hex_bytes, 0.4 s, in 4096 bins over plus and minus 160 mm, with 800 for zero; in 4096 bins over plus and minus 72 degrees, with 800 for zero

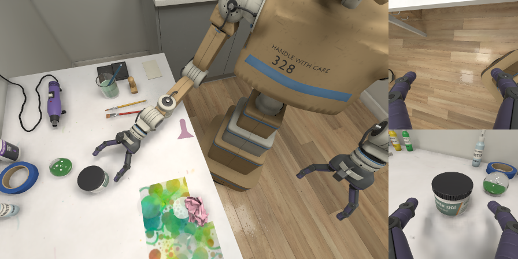R -258 653 178, -66 34 -67, -72 0 70, 112, tips 0 -65 146, 0 64 146. L 418 522 71, -18 91 -38, -44 27 86, 120, tips 0 69 146, 0 -68 147. Camera 718, 8 89 46, 100 -9 0

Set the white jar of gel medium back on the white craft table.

A0D7FF53180469680C1C08008178038008008008027FD8048008008000C8800800800800800800
